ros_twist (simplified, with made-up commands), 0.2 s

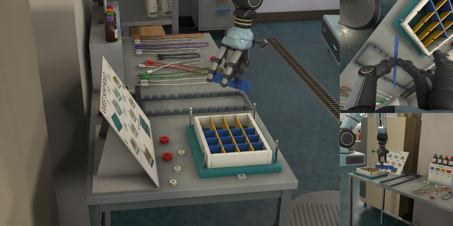R 507 135 1046, 12 11 -99, 59 79 16, 0, tips 0 -12 175, 30 101 174, 0 8 177, -30 101 174. Base. Camera 571 1829 1736, 9 -89 -44, -100 -9 -2

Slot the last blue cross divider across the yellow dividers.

twist: {linear: {x: 0.004, y: 0.239, z: -0.004}, angular: {x: 0.00, y: -0.06, z: 1.23}}
gripper: {position: 0.000}
thumb: {thumb_x: 0.000, thumb_y: 0.000, thumb_z: 0.000}
index: {index_x: 0.000, index_y: 0.000, index_z: 0.000}
middle: {middle_x: 0.000, middle_y: 0.000, middle_z: 0.000}
ring: {ring_x: 0.000, ring_y: 0.000, ring_z: 0.000}
cmd_vel: {linear: {x: 0.000, y: 0.000}, angular: {z: 0.00}}
